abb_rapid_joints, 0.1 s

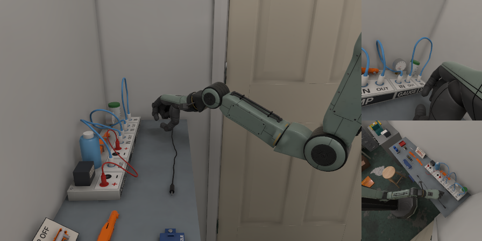R joints 2 6 105 -5 -47 21, 709 -4 63, 48 12 -87, 85 -31 43, 10, tips 22 36 129, 23 77 130, 8 53 90, -14 48 80. Torso joints 655. Base. Camera 106 768 467, 51 -77 -37, -84 -55 0
MoveAbsJ [1.8,5.8,105.1,-4.6,-47.0,21.1], vmax, fine, tool0;
g_MoveTo 9.5;
Set_thumb [22.0,36.1,128.6];
Set_index [23.4,76.8,130.5];
Set_middle [8.0,52.5,89.5];
Set_ring [-13.5,48.3,79.9];
Set_torso [655.1];
Set_base [0.0,0.0,0.0];

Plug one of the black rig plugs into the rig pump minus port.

MoveAbsJ [5.0,7.7,103.5,2.8,-48.9,7.6], vmax, fine, tool0;
g_MoveTo 9.7;
Set_thumb [22.1,35.8,128.6];
Set_index [22.9,76.8,130.4];
Set_middle [7.9,52.7,89.2];
Set_ring [-13.5,48.3,80.0];
